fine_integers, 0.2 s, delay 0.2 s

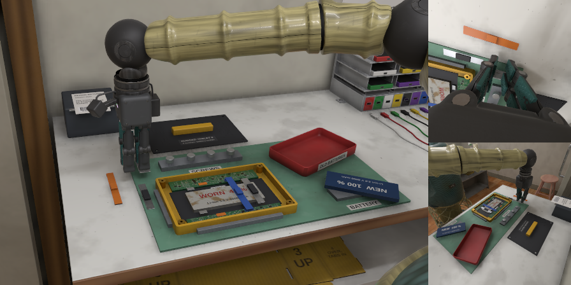R 763 151 43, -1 0 -100, 100 1 -1, 19. Camera -31 285 513, 82 -31 -47, -33 -94 5
76289,15105,4309,-22107,-22233,89,1893

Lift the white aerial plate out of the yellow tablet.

76576,15260,2523,-22115,-22253,-35,1122
